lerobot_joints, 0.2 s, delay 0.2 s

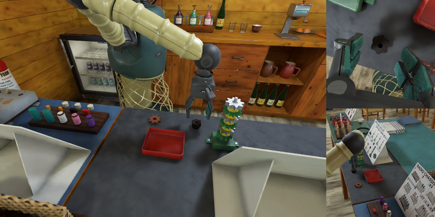R joints 132 37 35 94 -56 -66 -99, 794 -295 81, 0 0 -100, -74 -68 0, 68. Torso joints 479. Camera 1096 -759 500, -60 53 -60, 66 75 0
{"j1.pos": 132.4, "j2.pos": 36.8, "j3.pos": 35.0, "j4.pos": 94.4, "j5.pos": -55.7, "j6.pos": -65.6, "j7.pos": -99.0, "grip.pos": 60, "t1.pos": 478.9}

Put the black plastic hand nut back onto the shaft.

{"j1.pos": 131.1, "j2.pos": 36.6, "j3.pos": 34.5, "j4.pos": 94.6, "j5.pos": -56.2, "j6.pos": -64.0, "j7.pos": -99.3, "grip.pos": 52, "t1.pos": 478.8}
